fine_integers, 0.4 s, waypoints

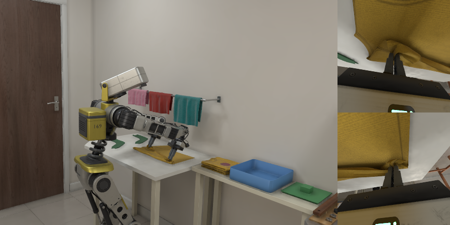R 449 -60 32, -53 -8 -85, 17 -99 -1, 3. L 465 239 41, -50 -3 -87, 8 -100 -1, 5. Base. Camera -672 -1644 649, 56 81 -16, 83 -56 4
44929,-6043,3162,29714,2552,-8621,313,46496,23881,4061,30188,1196,-8046,468,0,0,0

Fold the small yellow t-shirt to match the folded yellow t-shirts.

44342,-6098,4284,29723,2588,-8537,54,44089,23411,7834,30204,1216,-8039,664,2,0,2
